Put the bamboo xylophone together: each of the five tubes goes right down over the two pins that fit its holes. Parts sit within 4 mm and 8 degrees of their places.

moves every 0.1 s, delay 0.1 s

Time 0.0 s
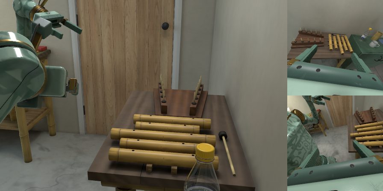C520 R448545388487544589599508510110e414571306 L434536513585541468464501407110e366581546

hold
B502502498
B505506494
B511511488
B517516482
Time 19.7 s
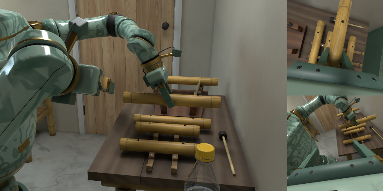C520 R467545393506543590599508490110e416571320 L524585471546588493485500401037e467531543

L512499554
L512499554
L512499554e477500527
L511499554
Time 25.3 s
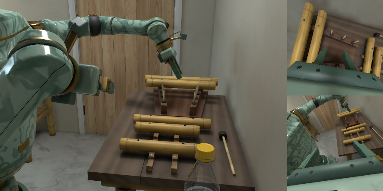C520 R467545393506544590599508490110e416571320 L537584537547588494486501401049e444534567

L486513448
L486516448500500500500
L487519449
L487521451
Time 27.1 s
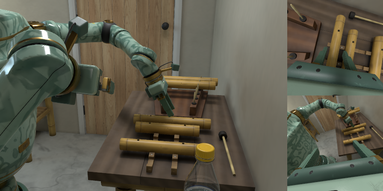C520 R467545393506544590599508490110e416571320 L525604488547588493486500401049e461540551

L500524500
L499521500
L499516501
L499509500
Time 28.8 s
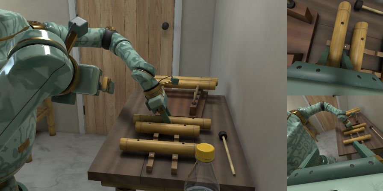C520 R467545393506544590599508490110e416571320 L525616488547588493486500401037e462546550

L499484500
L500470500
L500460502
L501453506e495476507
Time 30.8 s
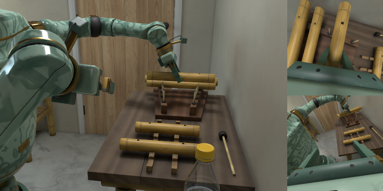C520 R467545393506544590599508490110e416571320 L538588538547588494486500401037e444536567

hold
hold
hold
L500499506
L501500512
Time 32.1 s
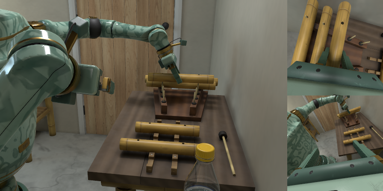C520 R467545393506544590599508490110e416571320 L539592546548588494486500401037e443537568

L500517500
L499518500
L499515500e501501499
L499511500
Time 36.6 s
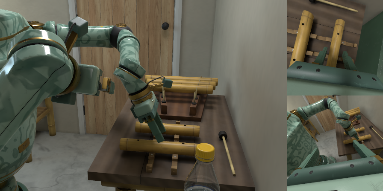C520 R467545393506544590599508490110e416571320 L514603443545589494485500401049e477539516

L501516499
L500523500
L500524500
L499521500
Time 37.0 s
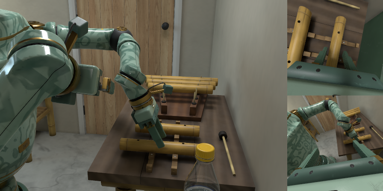C520 R467545393506544590599508490110e416571320 L514608442545589494485501401049e477543515

L500515501
L499508500
L499503500
hold
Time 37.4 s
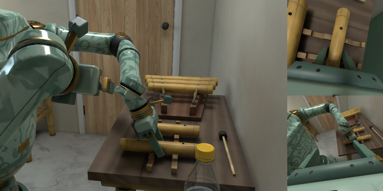C520 R467545393506544590599508490110e416571320 L514616442545589494485501401049e477547514

L500499501500500500460
L500499500500500500460
L500499500500500500463
hold
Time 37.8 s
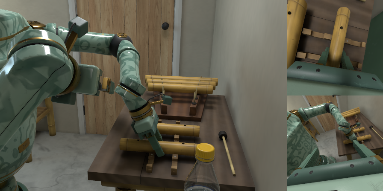C520 R467545393506544590599508490110e416571320 L514616442545589494485501401037e477547514

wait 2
L499491500
L499482500
L500468501
L500456503
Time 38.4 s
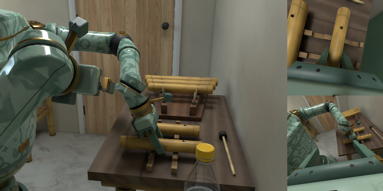C520 R467545393506544590599508490110e416571320 L514612442545589494485500401037e477545515

L503450511
L506452522
L510462535e490475534
L513473545
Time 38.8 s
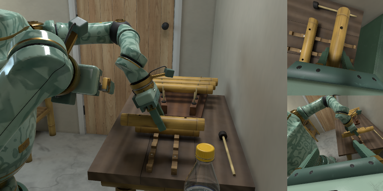C520 R467545393506543590599508490110e416571320 L516591449545589493485500401037e475531525

L514485551
L515492554
L516497555
L516498554
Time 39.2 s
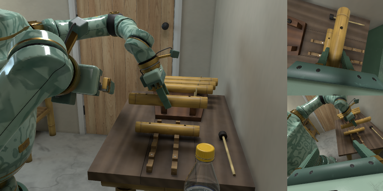C520 R467545393506543590599508490110e416571320 L522585470545589493485500401037e467530542

L516499554
L515499554
L515500555500499499500
L516500554
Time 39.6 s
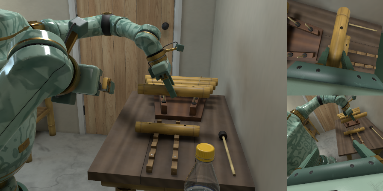C520 R467545393506544590599508490110e416571320 L528585491544589494485500401037e460532552

L515502553
L514503550e483501516
L512504542
L509503531
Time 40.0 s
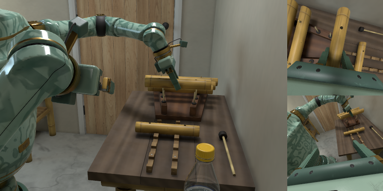C520 R467545393506544590599508489110e416571320 L535587516545589494486500401037e451534562

L505502520
L503500512
hold
hold
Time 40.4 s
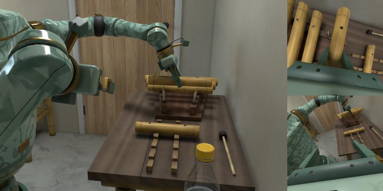C520 R467545393506544590599508490110e416571320 L537588523545589494486500401037e449534563

hold
hold
hold
L501500506
L502501512
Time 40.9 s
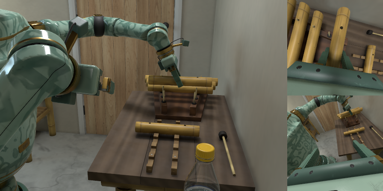C520 R467545393506544590599508490110e416571320 L537588523545589494486501401037e449534563

L502502516
L502502517
L502504514
L501506509
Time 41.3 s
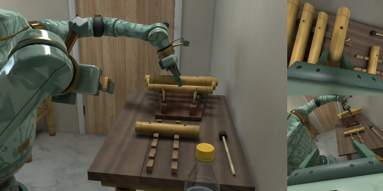C520 R467545393506544590599508490110e416571320 L538589529545589494486500401037e448535564

L500508504
L499509501
L500511499
L500514499
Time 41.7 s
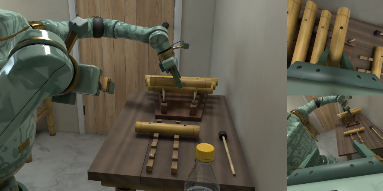C520 R467545393506544590599508490110e416571320 L538593532545589494486501401037e448537564

L499517500
L499517500
L499515500
L499511500
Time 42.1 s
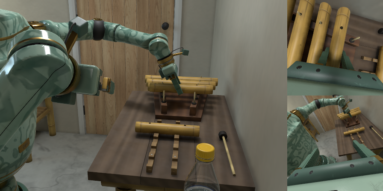C520 R467545393506544590599508490110e416571320 L538600531545589494486501401037e448540564

L499507500
L500505500
hold
hold
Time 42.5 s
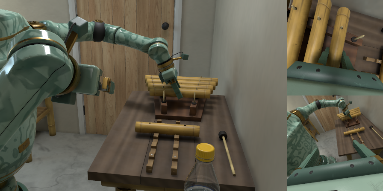C520 R467545393506544590599508490110e416571320 L538603532545589494486501401037e449540564

hold
L500501500500500500510
L499501500500500500509
hold
hold
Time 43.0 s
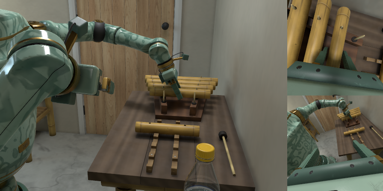C520 R467545393506544590599508490110e416571320 L538604532545589494486501401047e449540563

L500495500
L500488500
L499476500
L499462498
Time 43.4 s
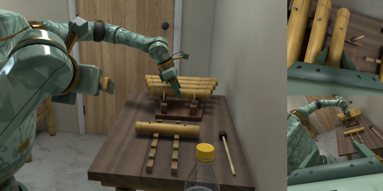C520 R467545393506544590599508490110e416571320 L538601531545589494486501401046e448539564

L496459487
L490466470e503484497
L486479456500501500503
L485490449
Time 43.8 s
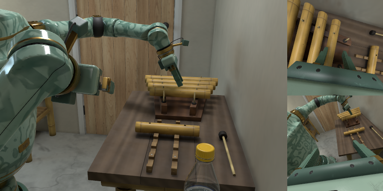C520 R467545393506544590599508490110e416571320 L536587526545589494486500401046e448534564

L484502447
L484510448
L484515449
L484519450
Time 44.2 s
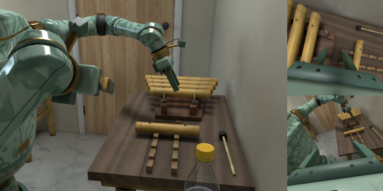C520 R467545393506544590599508490110e416571320 L530587501545589494485501401049e457534556

L485523452
L485525455e520507475
L487523461e518507475
L490519470e514507479
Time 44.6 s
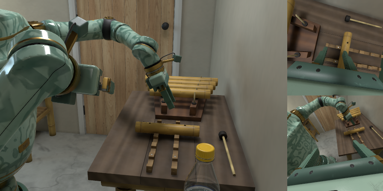C520 R467545393506544590599508490110e416571320 L524596483545589494485501401049e463536548

L493514480
L496508488
L498504494
L499501498
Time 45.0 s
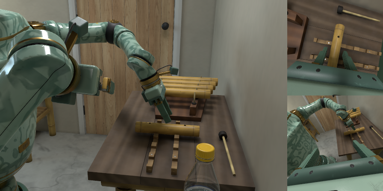C520 R467545393506544590599508490110e416571320 L522602473545589494485501401049e468539542

hold
hold
L499499500500499500500
hold
L500499500
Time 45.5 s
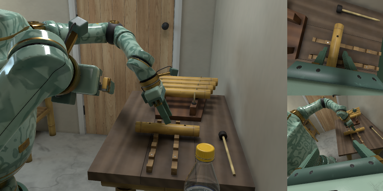C520 R467545393506544590599508490110e416571320 L521603473545589494486500401049e468539541

hold
hold
L500507500
L500515500
L500523501
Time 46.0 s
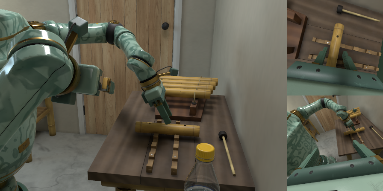C520 R467545393506544590599508490110e416571320 L522603473545589494486500401049e468539541

L499525500
L499522500
L499516500
L499508501
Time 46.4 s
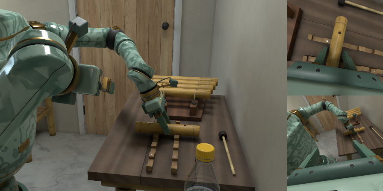C520 R467545393506544590599508490110e416571320 L522614473545589494486501401049e469546540

hold
L500499500
L500499500500501500460
L500499500500500500460
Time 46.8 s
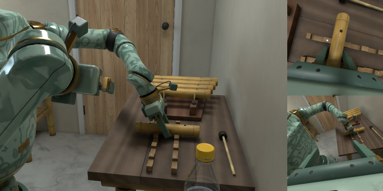C520 R467545393506544590599508490110e416571320 L522616473545589494486501401049e468546540

L500500500500500500463
hold
hold
hold
L499493500
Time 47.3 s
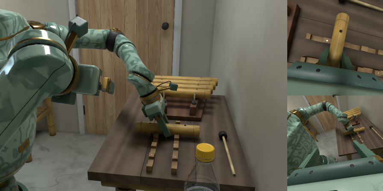C520 R467545393506544590599508490110e416571320 L522616473545589494485501401037e468546540

L499484500
L500471500
L500461501
L501453505
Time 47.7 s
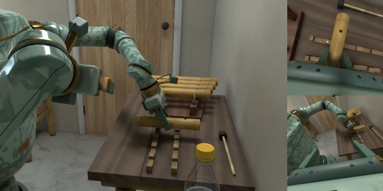C520 R467545393506544590599508490110e416571320 L522607473545589494485500401037e468543541

L503451510
L508457522e489476516
L513467532
L516481542
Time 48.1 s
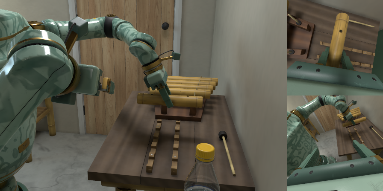C520 R467545393506543590599508490110e416571320 L525587481545589494485500401037e464532547

L518492546
L518500546
L516504543
L513504535
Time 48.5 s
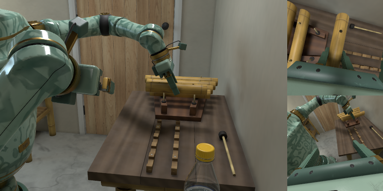C520 R467545393506544590599508490110e416571320 L531586498545589494485500401037e458532554

L510503526
L506502516
L503501509
hold
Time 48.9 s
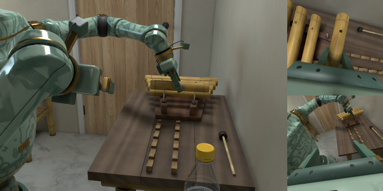C520 R467545393506544590599508490110e416571320 L535588509545589494486500401037e455534558

L500499501
hold
L499499500
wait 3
L500499506
L501500512
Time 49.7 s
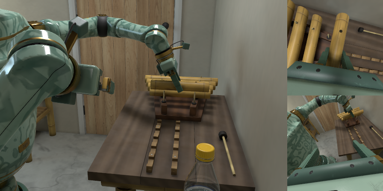C520 R467545393506544590599508490110e416571320 L535588509545589494486501401037e454534559

L502501517
L503503518
L502505514
L500506508
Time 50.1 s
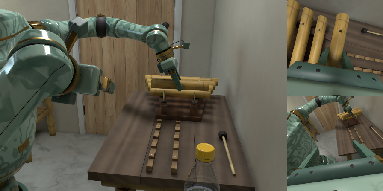C520 R467545393506544590599508490110e416571320 L536589516545589494486500401037e452535561

L500507504500499499500
L500508502
L499512500
L499515500
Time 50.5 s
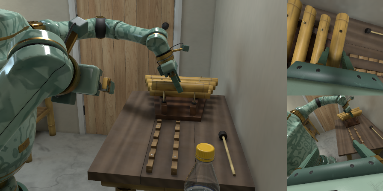C520 R467545393506544590599508490110e416571320 L536592517546589494486501401037e452536561

L500517500
L499517500
L499515500e501502499
L499511500
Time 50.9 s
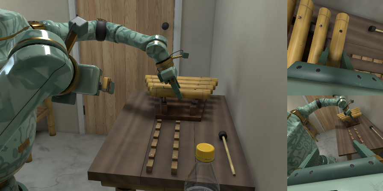C520 R467545393506544590599508490110e416571320 L536599517545589494486501401037e452539561

L500507500
L499505500
L499502500
hold
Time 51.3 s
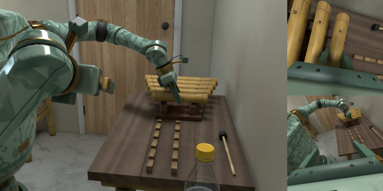C520 R467545393506544590599508490110e416571320 L536603517545589494486501401037e453540560

hold
L499501500500500500510
L500501500500500500509
hold
hold
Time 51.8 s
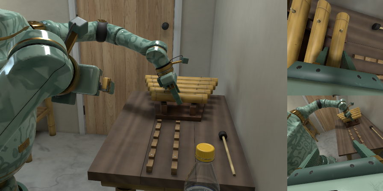C520 R467545393506544590599508490110e416571320 L536604517545589494486501401046e453540560

L499496500
L499490500
L499480500
L499469500
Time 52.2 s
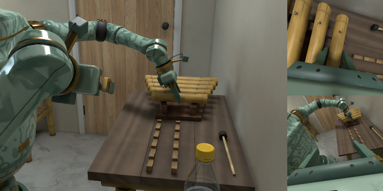C520 R467545393506544590599508490110e416571320 L536601517545589494486501401046e452539560

L497460500500500500506
L492455501
L486456502500500500517
L480460503
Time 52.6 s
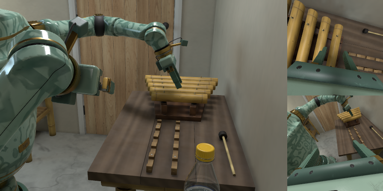C520 R467545393506544590599508490110e416571320 L534584517546589494486501401066e450534562

L479467504500500500508
L483475503
L488483502
L493490501
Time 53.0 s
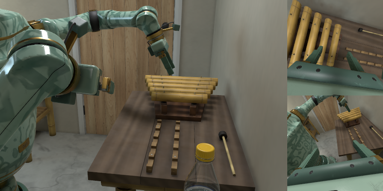C520 R467545393506544590599508490110e416571320 L526571519546589494486500401077e445530566

L496495501
hold
L499499500500500500503
hold
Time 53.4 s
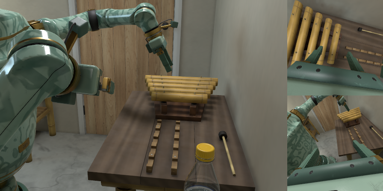C520 R467545393506544590599508490110e416571320 L525570519546589494486500401077e443529567

hold
hold
hold
hold
